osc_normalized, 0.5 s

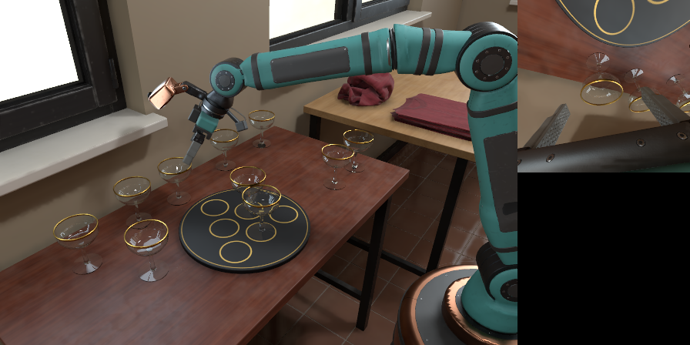R 742 527 929, 34 37 -87, -74 68 0, 110. Camera -98 1020 1428, 65 -56 -52, -66 -75 -1

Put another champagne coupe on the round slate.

[0.089, 0.042, -0.039, 0.013, -0.007, 0.037, -1.00]
